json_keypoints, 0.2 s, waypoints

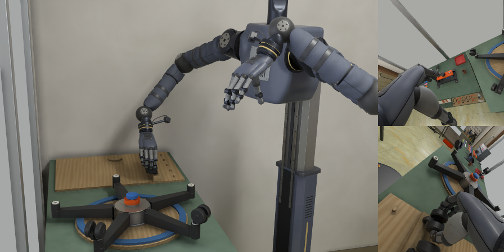R 364 -389 86, 0 0 -100, 29 96 0, 48, tips 15 14 124, 21 77 126, 4 76 125, -13 76 121, -28 76 109. L 440 330 508, 0 0 -100, -100 0 0, 96, tips 15 12 123, 21 -106 124, 4 -106 125, -13 -107 122, -28 -104 102. Base. Camera 1241 1353 796, -50 -82 -27, -86 52 2
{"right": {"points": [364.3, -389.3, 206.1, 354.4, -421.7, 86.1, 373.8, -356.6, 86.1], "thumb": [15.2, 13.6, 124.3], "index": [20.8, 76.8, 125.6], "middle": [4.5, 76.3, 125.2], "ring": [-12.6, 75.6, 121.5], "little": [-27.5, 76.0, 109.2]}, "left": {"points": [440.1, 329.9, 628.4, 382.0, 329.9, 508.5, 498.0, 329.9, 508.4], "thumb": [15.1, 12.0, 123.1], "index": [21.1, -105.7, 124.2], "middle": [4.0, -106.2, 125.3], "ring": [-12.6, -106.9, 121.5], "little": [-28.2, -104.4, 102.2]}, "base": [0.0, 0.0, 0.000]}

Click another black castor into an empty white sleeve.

{"right": {"points": [364.1, -389.4, 205.9, 356.8, -413.4, 85.9, 371.1, -365.3, 85.9], "thumb": [16.7, 42.5, 117.8], "index": [20.8, 64.2, 122.6], "middle": [4.4, 71.9, 123.8], "ring": [-12.5, 73.4, 121.4], "little": [-27.5, 75.7, 109.2]}, "left": {"points": [439.9, 330.0, 628.4, 381.9, 330.0, 508.5, 497.9, 330.0, 508.4], "thumb": [15.0, 12.0, 123.1]}, "base": [0.1, 0.0, 0.000]}
